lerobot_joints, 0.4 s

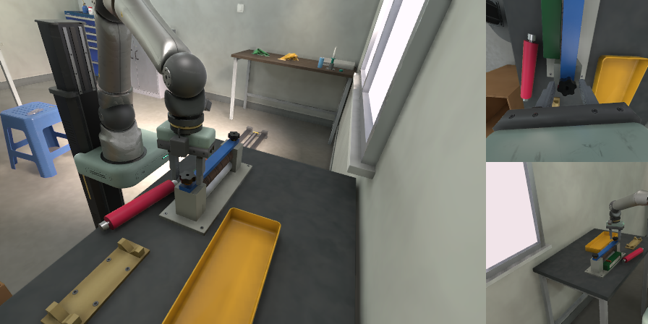R joints 25 17 -2 95 1 68 52, 479 -228 932, 0 -1 -100, 99 17 0, 47. Torso joints 353. Camera 738 -616 1270, -27 80 -53, 92 37 10
{"j1.pos": 25.3, "j2.pos": 16.8, "j3.pos": -2.5, "j4.pos": 95.3, "j5.pos": 0.5, "j6.pos": 67.6, "j7.pos": 52.5, "grip.pos": 43, "t1.pos": 352.7}

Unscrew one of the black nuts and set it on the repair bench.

{"j1.pos": 18.5, "j2.pos": 17.2, "j3.pos": -10.8, "j4.pos": 95.1, "j5.pos": 3.1, "j6.pos": 68.0, "j7.pos": 101.5, "grip.pos": 43, "t1.pos": 352.7}
